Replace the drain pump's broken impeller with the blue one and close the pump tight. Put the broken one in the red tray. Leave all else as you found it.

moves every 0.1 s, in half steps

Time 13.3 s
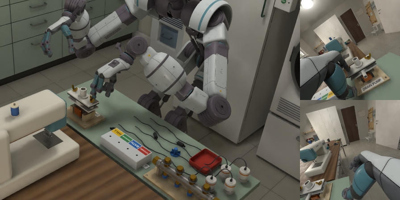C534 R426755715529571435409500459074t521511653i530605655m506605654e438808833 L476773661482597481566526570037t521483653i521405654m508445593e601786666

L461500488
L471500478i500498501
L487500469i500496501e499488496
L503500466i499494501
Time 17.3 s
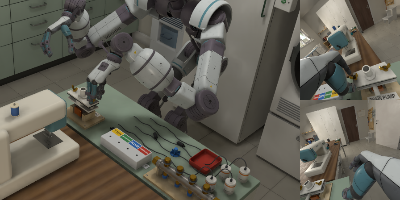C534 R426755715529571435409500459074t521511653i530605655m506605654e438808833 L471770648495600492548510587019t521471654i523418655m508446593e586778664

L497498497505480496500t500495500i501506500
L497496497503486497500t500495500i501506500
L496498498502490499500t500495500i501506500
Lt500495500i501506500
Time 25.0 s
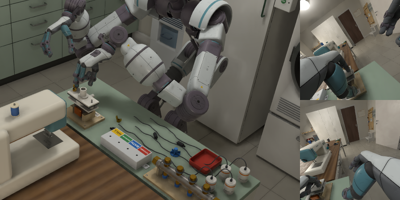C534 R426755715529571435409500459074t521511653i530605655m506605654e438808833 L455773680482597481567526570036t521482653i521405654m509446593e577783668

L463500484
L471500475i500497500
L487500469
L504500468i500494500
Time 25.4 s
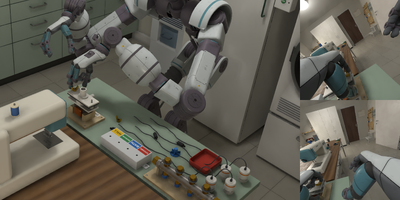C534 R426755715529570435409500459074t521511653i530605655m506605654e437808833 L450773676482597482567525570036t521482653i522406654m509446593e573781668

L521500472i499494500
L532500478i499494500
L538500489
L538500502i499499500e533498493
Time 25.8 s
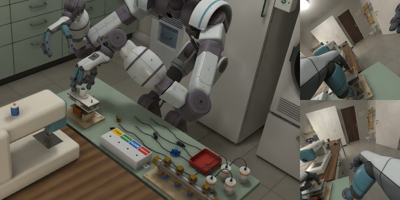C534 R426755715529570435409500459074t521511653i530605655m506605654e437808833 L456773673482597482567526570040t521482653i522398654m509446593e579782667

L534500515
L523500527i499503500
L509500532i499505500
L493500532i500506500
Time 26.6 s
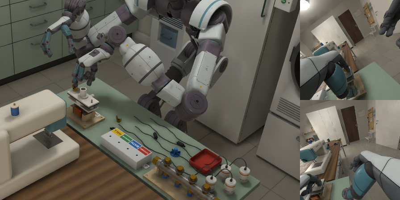C534 R426755715529571435409500459074t521511653i530605655m506605654e438808833 L454773680482597482567526570036t521482653i521406654m509446593e575783668

L469500479e485488497
L481500469i500497501
L500500466i500495501
L514500470i499494500
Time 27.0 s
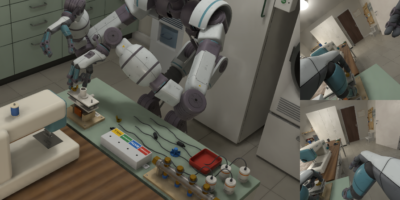C534 R426755715529570435409500459074t521511653i530605655m506605654e437808833 L451773675482597482567525570036t521482653i523405655m509446593e574781668

L529500475i499494500
L535500483i498495500
L539500496
L538500510i499501500
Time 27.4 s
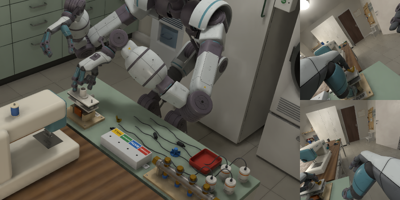C534 R426755715529570435409500459074t521511653i530605655m506605654e437808833 L458773673482597482567526570040t521482653i521397655m509446593e580782666

L526498525i499503499
L515500530i500505499
L505500522e497496500
Li501505500
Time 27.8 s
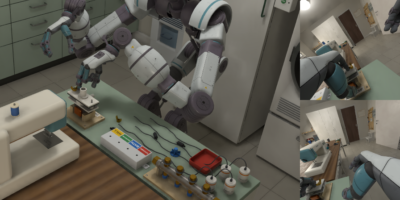C534 R426755715529570435409500459074t521511653i530605655m506605654e437808833 L460773677482597481567526570039t521482653i521399654m509446593e582783666

Li501505500
hold
L500500503
L492500512
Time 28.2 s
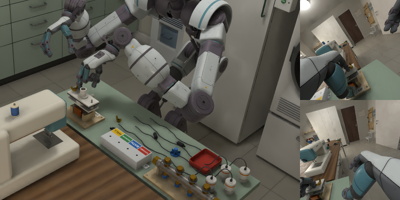C534 R426755715529571435409500459074t521511653i530605655m506605654e438808833 L460773678482597482567526570038t521482653i521402654m509446593e582782666

L481500521
L469500519
L461500510
L461500494i501500501
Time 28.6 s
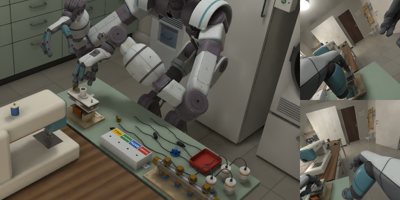C534 R426755715528571435409500459074t521511653i530605655m506605654e438808833 L455773681482597482567526570036t521482653i521406654m509446593e576782668

L464500483
L477500473i500496501
L491500468
L510500468i499494500
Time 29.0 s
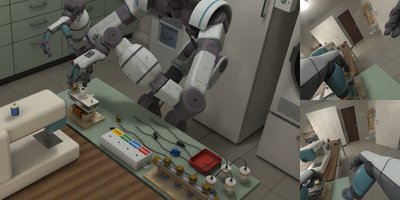C534 R426755715529570435409500459074t521511653i530605655m506605654e438808833 L450773676482597482567525570036t521482653i522405655m509446593e573781668

L523500472i499494500e532494488
L534500481
L539500493i498497499
L538500507
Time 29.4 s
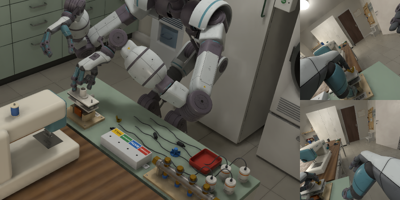C534 R426755715529570435409500459074t521511653i530605655m506605654e438808833 L457773673482597482567526570040t521482653i521397655m509446593e580781666

L531498518i499502499
L517498530i500504500
L504500533i500505500
L488502532i501506500
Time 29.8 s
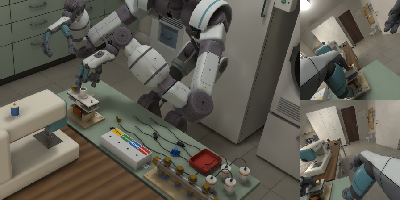C534 R426755715529571435409500459074t521511653i530605655m506605654e438808833 L460773678482597481567526570040t521482653i520398654m509446593e581783666

L474500525i501506500
L464500513i501506500
L459500501e469490503
L463500487
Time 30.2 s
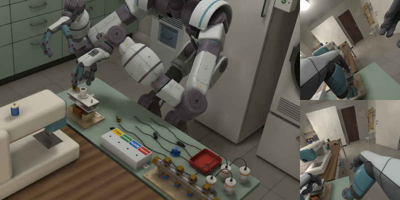C534 R426755715529571435409500459074t521511653i530605655m506605654e438808833 L454773680482597482567526570036t521482653i521406654m509446593e575782668

L472500477i500498501
L487502469i500496501
L501500467i499494501
L518500472i499494500
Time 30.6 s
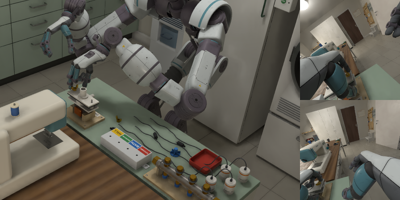C534 R426755715529570435409500459074t521511653i530605655m506605654e438808833 L451773675482597482567525570036t521482653i522405655m509446593e574781668

L530500477
L539500488i499496500
L540500500i499499500
L534500515e525500495
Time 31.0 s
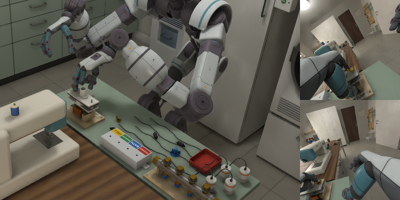C534 R426755715529570435409500459074t521511653i530605655m506605654e438808833 L458773673482597482567526570040t521482653i521399655m509446593e581782666

L523498527i500503499
L508498530
L492500531i500502500
L478502524
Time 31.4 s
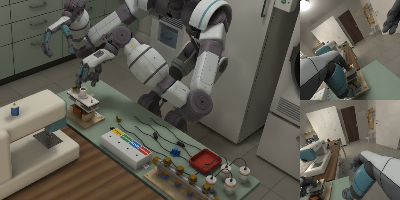C534 R426755715529571435409500459074t521511653i530605655m506605654e438808833 L459772679482597482567526570039t521482653i521401654m509446593e581782667

L467500517
L463500503
L462500490
L471500478i500499500
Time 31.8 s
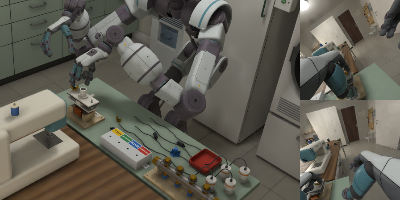C534 R426755715529571435409500459074t521511653i530605655m506605654e438808833 L452772679482597482567525570038t521482653i521402655m509446593e574782668

L484500472e499490496
L501500470
L514498473
L527500479
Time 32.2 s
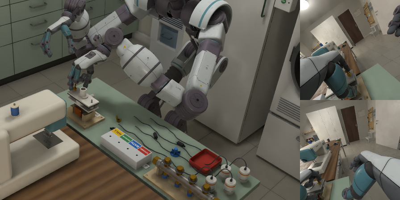C534 R426755715529571435409500459074t521511653i530605655m506605654e438808833 L452772674482597482567525570038t521482653i521402655m509446593e575781667

L531500487
L522500495
L506498495
L490498488503500495500
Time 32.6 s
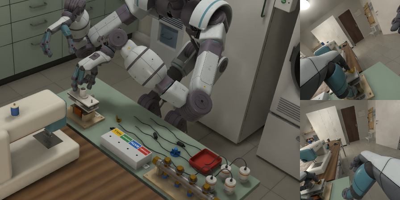C534 R426755715529571435409500459074t521511653i530605655m506605654e438808833 L456772672482597482567526570038t521482653i521402655m509446593e580781666

L480496480506500492500
L484496485506500495500
hold
hold
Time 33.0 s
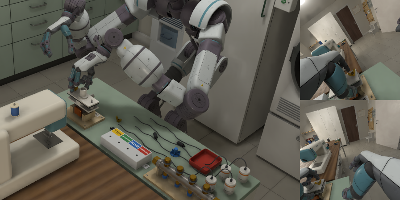C534 R426755715529571435409500459074t521511653i530605655m506605654e438808833 L453772670486598485568521571038t521482653i521402655m509446593e576779666

hold
L497498497503500497500t500498500i500502500
L493496495506498495500t500495500i500505500
L492496494508492494500
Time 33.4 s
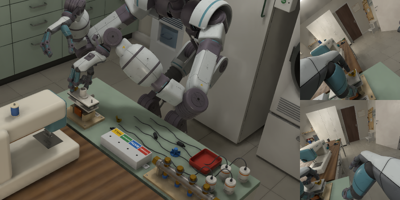C534 R426755715529571435409500459074t521511653i530605655m506605654e438808833 L453771669488598488567517572034t521479653i521405655m509446593e575779666

L492496494506486495500t500496500i501505500
L494496492506480495500t500496500i501505500e470484502
L495494494506476495500i501505500
L495494494505472496500t500497500i500505500
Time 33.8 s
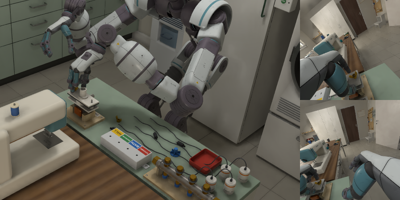C534 R426755715529571435409500459074t521511653i530605655m506605654e438808833 L452770668493599491557512582027t521475653i522410655m509446593e569776667

L495496497505472496500t500496500i500505500
L495498497505476496500i500505500
L496496495505480496500t500496500i500505500
L497498497503484497500t500496500i501505500
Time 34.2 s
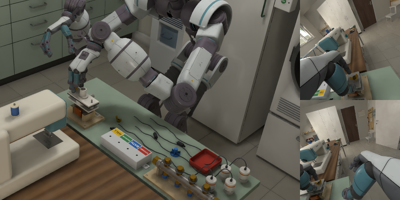C534 R426755715529571435409500459074t521511653i530605655m506605654e438808833 L451770667497600494542507590020t521471653i523416655m509446593e562775669

L499498498502488499500t500496500i501505500
Lt500496500i501505500
Lt500496500i500505500
Lt500496500i500505500
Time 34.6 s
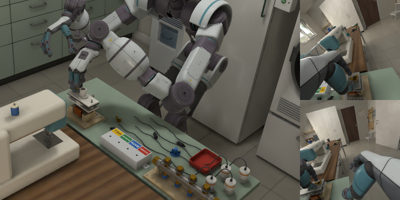C534 R426755715529571435409500459074t521511653i530605655m506605654e438808833 L451770667497600494539507592013t521467653i524422655m509446593e560774670

L499500498t500496500i500505500
Lt500496500i501505500
Lt500495500i501505500
Lt500495500i501505500
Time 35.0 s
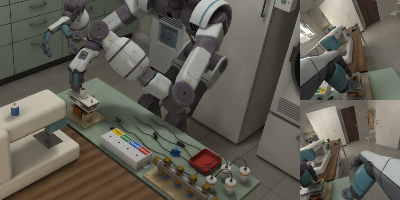C534 R426755715529571435409500459074t521511653i530605655m506605654e438808833 L451770667497600494539507592004t522461653i524428655m509446593e560774670

Lt500495500i501505500
Lt499495500i500505500
Lt499495500i500505500
Lt500495500
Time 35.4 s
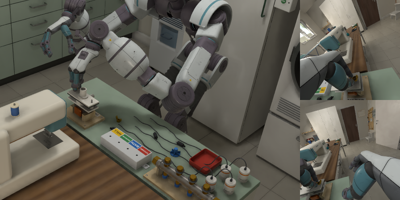C534 R426755715529571435409500459074t521511653i530605655m506605654e438808833 L451770667497600494539507592000t521456654i525433656m509446593e560774670

L500498500t500499500
L501484502t501495498i501506498m500500499
L504468505500502500500t501491497i502510497m500501496
L520464517500510500500t501488496i502512496e514476483
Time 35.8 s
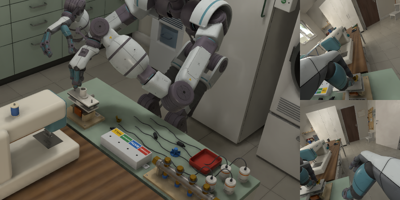C534 R426755715529571435409500459074t521511653i530605655m506605654e438808833 L451766668497600494540507591000t521455653i525435655m509446590e559773669

L543474532500518500500m500500496e548464467
L570486545500528500500t501487496i502512495m500500496e589452450
L589494553500534500500i502512496m500500496e622440443
L606504541502528499500m500500496e636436447
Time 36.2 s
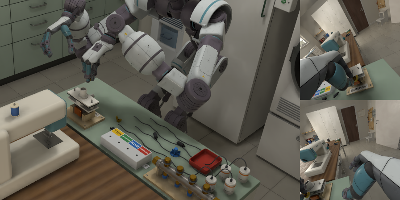C534 R426755715529570435409500459074t521511653i530605655m506605654e438808833 L463763675496600493555508583000t521455653i525435655m509446586e574764661

L614508523503516500500e633458465
L617514505504506499500m500500496e626488482
L614520492e625504493
L602546487t502488497m500500497
